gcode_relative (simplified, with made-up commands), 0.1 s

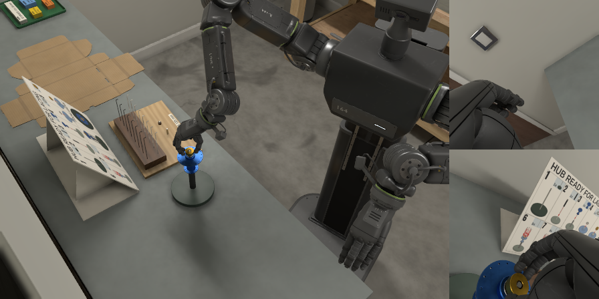R 463 -364 197, 0 0 -100, 62 -78 0, 24, tips 13 21 104, 20 57 105, 5 57 106, -8 34 50, -18 33 45. L 546 159 346, 0 0 -100, -100 0 0, 81, tips 13 10 103, 18 -89 104, 3 -90 105, -11 -90 102, -24 -88 86. Base. Camera 1061 201 1155, -52 -39 -76, -60 80 0

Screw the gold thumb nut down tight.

T1 G91 G1 X0.0 Y0.3 Z-0.1 A0.0 B0.1 C12.5 S29.5
T1 M100 (thumb) 0.2 -1.0 0.0
